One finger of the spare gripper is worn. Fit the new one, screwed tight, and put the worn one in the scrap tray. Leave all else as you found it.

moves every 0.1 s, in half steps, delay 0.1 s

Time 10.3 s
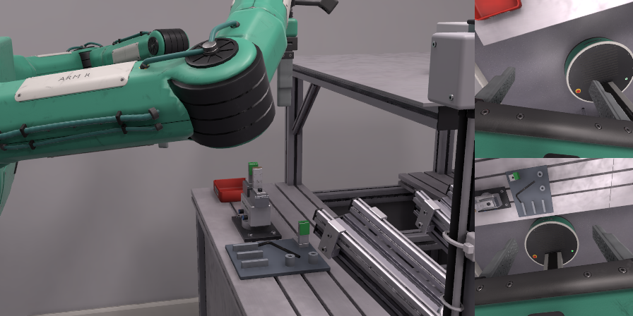C515 R513541489499600499520499402110e492521402 L463575579500600500477499403110e405538645

R468564393502532499500e440468373 L579490410
R465566387502536499500e438492378 L582490407
R464566392500536500500e441522392 L582492407499502498500
R469560403500532500500 L582496407499508498500
R473552416500528500500 L585500408499514498500e595494414
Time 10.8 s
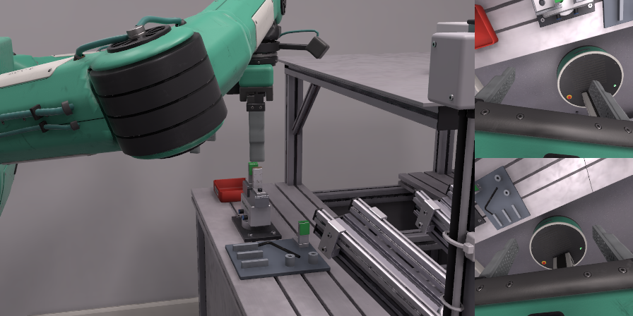C515 R505558462500600500491500400110e477521372 L484574557499600500476500403110e434536628

R479536437500520500500 L583504411499526498500e584490413
R484524459500514500500 L583510411499536498460
R490512480 L581516411499548498460
L582520413499556498460
L577534417499560498460
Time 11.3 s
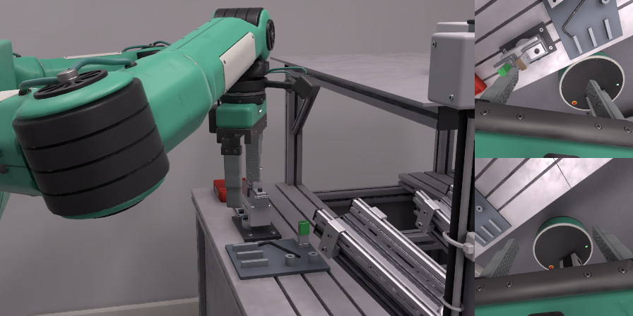C515 R501566449500600500477501403110e470526363 L506576533499600500448500415079e454536604

L571550425501558498460
L552566446499544498500e531526431
L531570469499526496500
L514562490499514496500
L504546499
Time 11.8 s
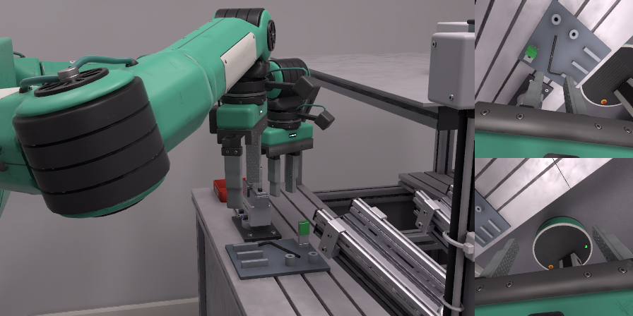C515 R501566449500600500478500403110e470525363 L521591518500600500420500440030e461542588

L501524502
hold
hold
hold
hold
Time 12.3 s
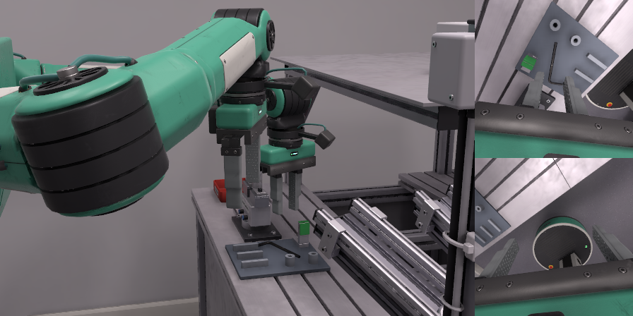C515 R501566450500600500478500403110e470525363 L521596518500600500419500441030e461544588

hold
R496498501 L497498503
R495496504 L497498505
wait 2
R498498501
hold
L496498501500500500483
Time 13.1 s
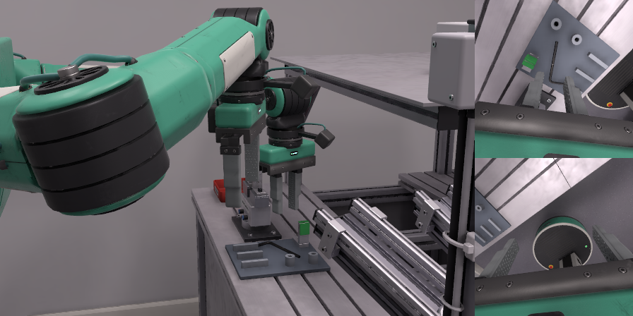C515 R501565450500600500478500403110e470525363 L521596518500600500419500441030e461544589

hold
hold
L499498502
L502510499
L508534492
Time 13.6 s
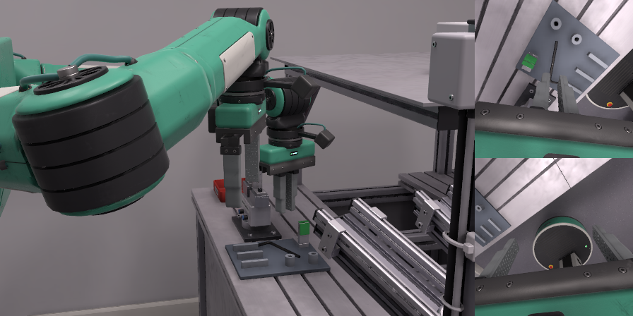C515 R501565450500600500478500403110e470525363 L521596518500600500419500441013e461545588

L509558489
L505570495
L500564500500498500500
L497554503e498524494
L496540501
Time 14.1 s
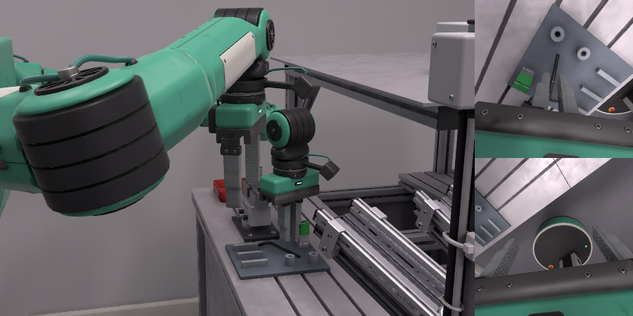C515 R501565450500600500478500403110e470525363 L523613517500600500420500440013e461553585

L498530501
L498518501
L499506502
L498500501
L498500501500500500487
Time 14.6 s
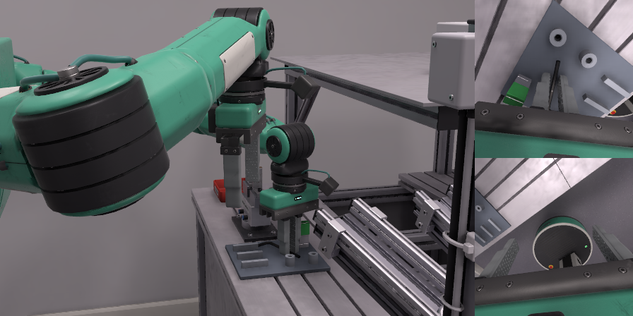C515 R501565450500600500478500403110e470525363 L523617517500600500420500440013e460555585

hold
hold
hold
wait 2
R497498519508530506460 L499480502
R498498540516562514460 L499458502
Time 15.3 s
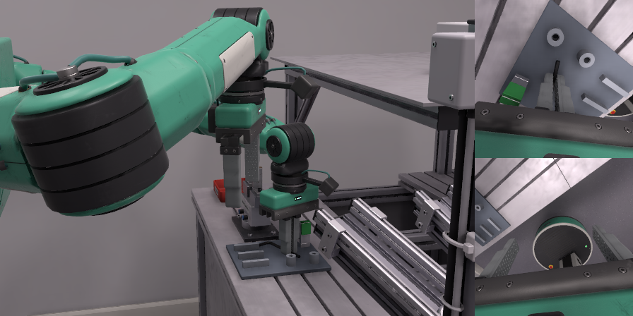C515 R501565451499600502471502404110e470525363 L523616517500600500420500440005e461555585

R499498558522586519460e514502515 L497426503498494501500
R502498566526598520500e508502508 L491410505495480504500
R502496568529606521500e502502501 L483412505488452509500
R505496569531608523500 L475432507481424515500
R506496569531608523460 L474456509476410519500e481508543
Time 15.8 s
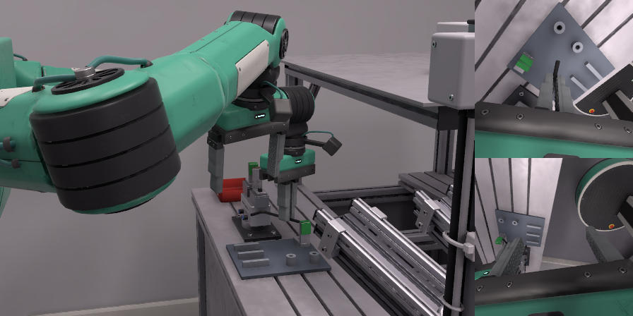C515 R502565467494596529407505463071e472526365 L520597518496600492443491419005e460548590

R509498570530608525460 L474476511476406519500e476520548
R505496569527602538500 L476484511476406519500e474524549
R500494568529594554500 L476484511478408518500e470528550
R500494568532590564500 L476482511478408525500e470524548
R504494567530586564500 L474482511478412533500e472522541
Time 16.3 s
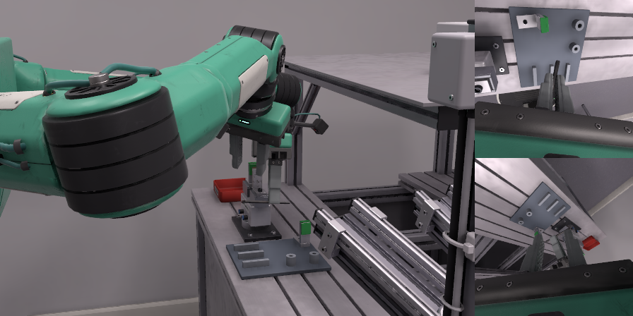C515 R504565485496584554418466546031e474528367 L514592520496594467524469408005e452553603

R506494567531586566500 L474482511479414543500e474520534
R506496567532586564500 L474482511480416547500
R506502567528578557500 L474482511480418549500
R503510565523564547500 L474482511478418550500
R503516557514540529500 L478482510479426545500
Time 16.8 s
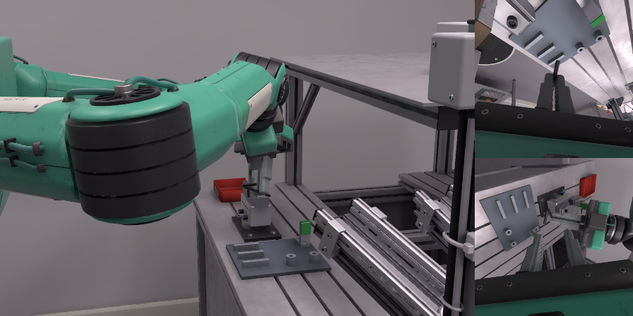C515 R506566502502566575491426566031e478530371 L508587523492584446589482459005e444559613

R501520543508518514500 L482482509483436538500
R500514523503506503500 L487476506488454526500e480500524
L492470502492472517500e490490515
L496476501
R498498499
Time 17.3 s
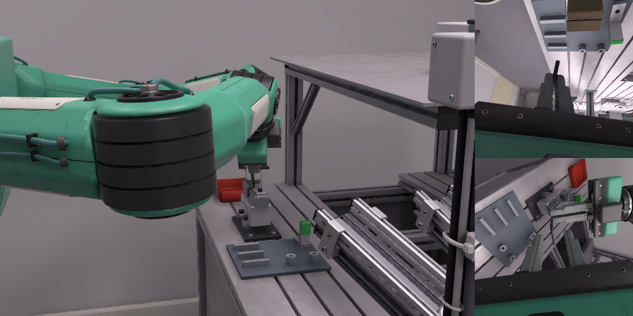C515 R506569507504564577502423564031e480530375 L506582524497577436600500495005e439559619

L498498501500500500500
hold
hold
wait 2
L498500499
R498498499
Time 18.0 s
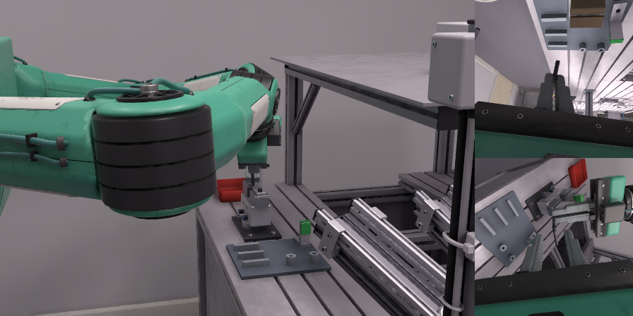C515 R506569507504564577502423564031e480531375 L506582524497577436600500495005e439559619

L498498499
hold
hold
hold
R498512517500502500487
R501526535501502502500
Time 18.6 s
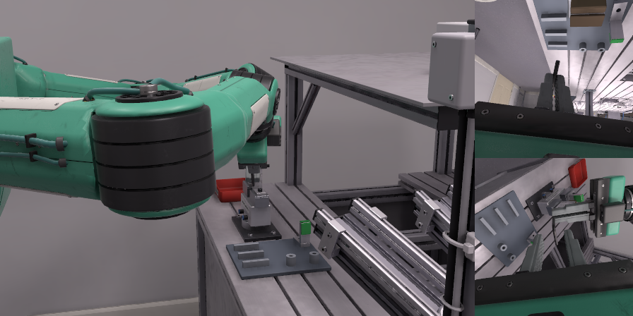C515 R506570509505564577502423564021e481531376 L506582524497577436600500495005e439559619

R502536545499502502500e529506544
R502534545e527502546
R500528537500502500500
R499520527
R497508513 L498496499
